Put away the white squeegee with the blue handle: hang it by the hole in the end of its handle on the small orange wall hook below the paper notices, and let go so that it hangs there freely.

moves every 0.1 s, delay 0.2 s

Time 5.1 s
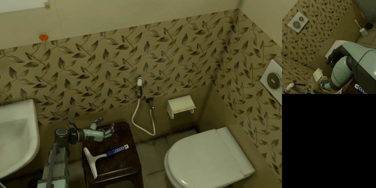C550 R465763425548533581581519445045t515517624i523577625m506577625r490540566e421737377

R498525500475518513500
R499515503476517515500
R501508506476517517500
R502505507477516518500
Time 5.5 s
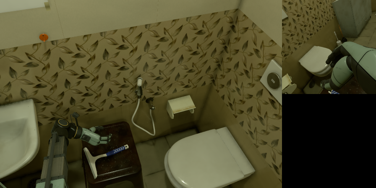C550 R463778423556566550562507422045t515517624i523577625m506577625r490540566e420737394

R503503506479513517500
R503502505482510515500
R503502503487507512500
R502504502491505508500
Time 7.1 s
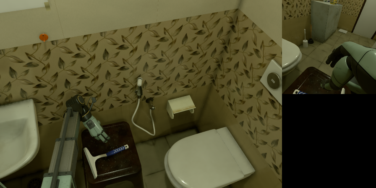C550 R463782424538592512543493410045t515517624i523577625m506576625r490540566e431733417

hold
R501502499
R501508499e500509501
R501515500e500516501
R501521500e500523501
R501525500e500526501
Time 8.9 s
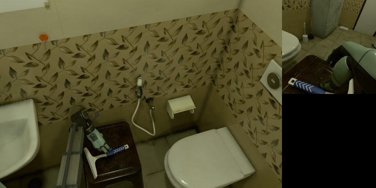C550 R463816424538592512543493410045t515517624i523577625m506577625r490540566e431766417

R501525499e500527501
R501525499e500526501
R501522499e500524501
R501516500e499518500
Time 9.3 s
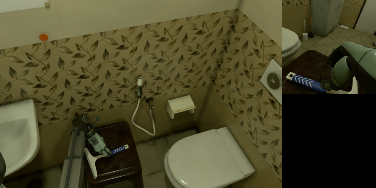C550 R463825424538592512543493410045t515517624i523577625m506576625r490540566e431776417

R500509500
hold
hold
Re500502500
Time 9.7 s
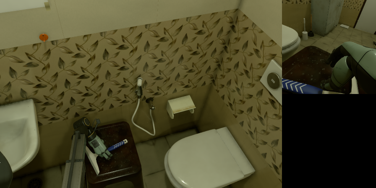C550 R463830424538592511543493410045t515517624i523577625m506577625r490540566e431781417

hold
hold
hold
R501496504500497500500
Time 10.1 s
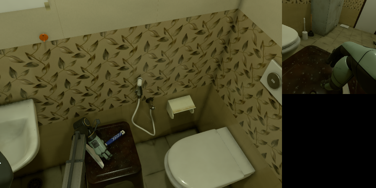C550 R463831424538592511543493410045t515517624i523577625m506577625r490540566e431781417

R500493510500494500500
R498491520500491500500
R497491529500490500500
R496492539500489500500
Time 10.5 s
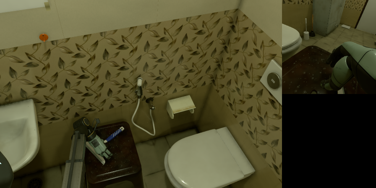C550 R463829427537592513548493412045t515517624i523577625m506577625r490540566e430779419

R495494544500489500500
R495497542500489500500
R496499535500490500500
R498502523500491500500
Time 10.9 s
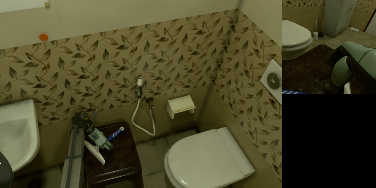C550 R461827443535592518560493421045t515517624i523577625m506576625r490540566e427778429

R500504514500493500500
hold
R501501502
hold
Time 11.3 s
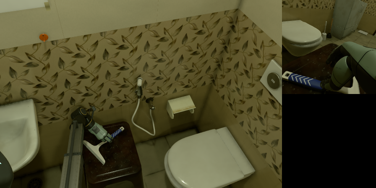C550 R461828450533592521567492426045t515517624i523577625m506576625r490540566e426779433

hold
R500506503501498500500
R500513506501497500500
R499521507500496500500
R500525505500497500500
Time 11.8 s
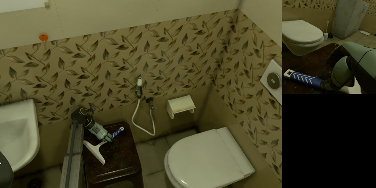C550 R461830451533592522569493428045t515517624i523577625m506576625r490540566e425781433

R500524503500498500500
R500520502
R500515501
R500511500
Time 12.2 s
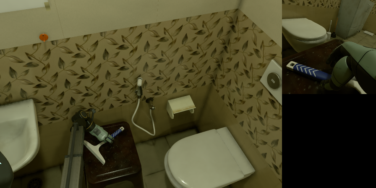C550 R460839453533592523571493430045t515517624i523577625m506576625r490540566e425789434

R501507499
R501504499
R501502500
hold
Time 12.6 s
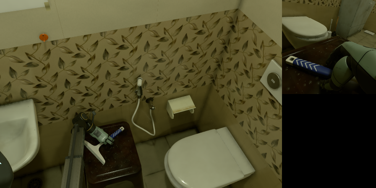C550 R460842453532592523571493430045t515517624i523577625m506576625r490540566e425792434

hold
R500501499t500505500i500497500m500496500
Rt500506500i500495500m500495500
Rm500495500
Rt499505500i500495500m500495500
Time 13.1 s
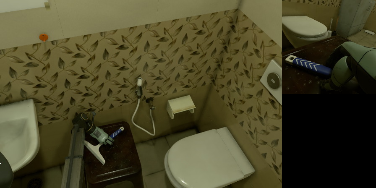C550 R460842453532592523571493430040t516519625i523575625m506574625r490540566e425792434

Rt499505500i500495500m500495500
Ri500495500m500495500
Rt499505500i500495500m500495500
Rt499505500i500495500m500495500
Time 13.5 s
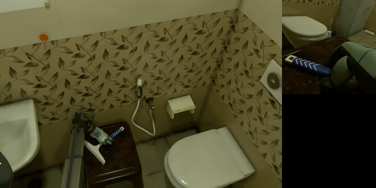C550 R460842452532592523571493430028t516525625i523568625m506568625r490540566e425792434

Rt499505500i500495500m500495500
Rt500505500i500495500m500495500
Rt500500499i500500499m500495500
Rt500503499i500498499m500499499
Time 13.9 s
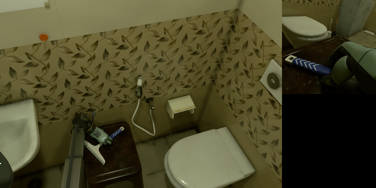C550 R460842452533592523571492430021t515528625i524564626m506564626r490540566e425792434

Rt501518495i499491497m500493497r500500498
Rt503533488i498484495m499487494r500500497
R500500500t505541480i497479492m499481491
R500499500t504539481r500500497
R500497500r500500497
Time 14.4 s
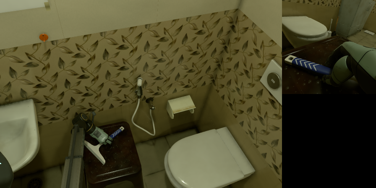C550 R460842453533592523571493430018t516530624i524563625m507563625r490540564e425792434

R501493500t503534484i496481493m498483492
R501485500t504538482i495479492m497481491r500500497
R501476499t504535484i496481493m498482492r500501497
R501467499t505528489i498485495m499486494
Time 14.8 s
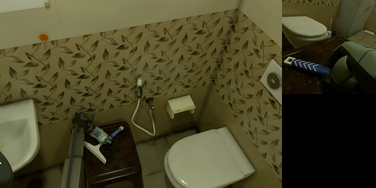C550 R460841453532592523571493430017t514531624i524563625m506563625r490540561e425790434

R500463499t505529488i499484495m500486494r500501497
R500465500t506533485i497483493m499484492
R500470500t506537482i496481492m499482491r500501498
R501481500t506538481i496480492m499481491
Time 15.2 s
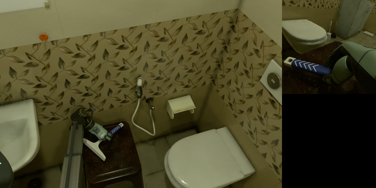C550 R460827452532592523571493430017t515530624i524562625m506563625r490541557e425780433

Rr500502499
hold
hold
R501493499501500500500
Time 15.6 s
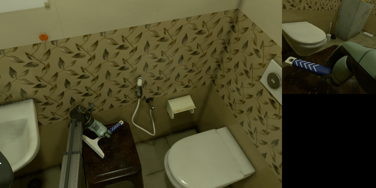C550 R460824453532592523571493430017t515531624i523563625m505563625r490543556e425776433

R501486498503499500500
R500475495506497500500
R499467493509496499500
R498458491512494498500
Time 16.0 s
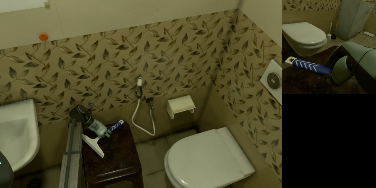C550 R460818452532590528572496431017t515531624i523563625m505563625r490543556e425772431

R496452489514493498500
R494446487516491498500
R492442485517490498500
R490441483517490498500
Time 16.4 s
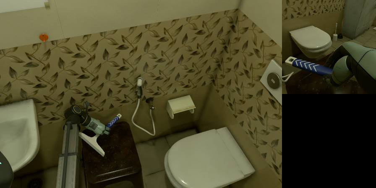C550 R458800449531583547578505438017t515531624i523563625m505563625r490543556e422759417

R488441483518490498500
R487442483518490498500
R486442483518490498500
R484443483517489498500
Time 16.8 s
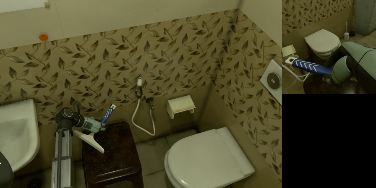C550 R453778444527569567586514451017t515531624i523563625m505563625r490543556e419744399

R484443483517489498500
R483444484517489499500
R482444484517489499500
R481444485517489499500
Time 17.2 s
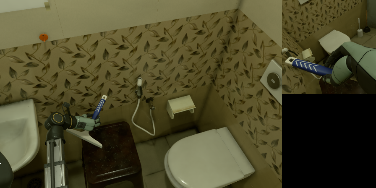C550 R447760439519555581591520465017t515531624i523563625m505563625r490543556e416732382

R479445485517489499500
R479445487517489499500
R477446488517489498500
R477446490518489498500
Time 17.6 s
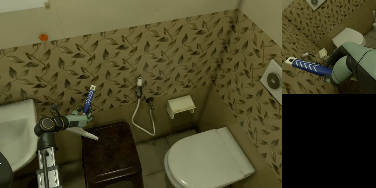C550 R438739435508536593596523482017t515531624i523563625m505563625r490543556e414723368

R476446491518489498500
R475446493517488498500
R473447496516488497500
R471448501516488496500
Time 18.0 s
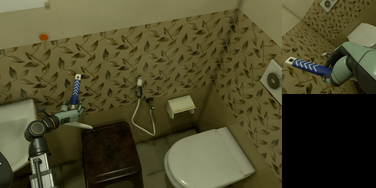C550 R428719432496516599598522501017t515531624i523563625m505563625r490543556e411716359

R470450507516488496500
R471456513515488495500
R474462519513489494500
R478472523511491494500
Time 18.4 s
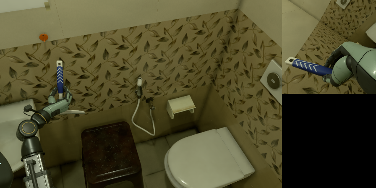C550 R416700435481498598597514519017t515531624i523563625m505563625r490543556e408710358

R483481524508493495500
R488489522505495496500
R492494518
R495497513
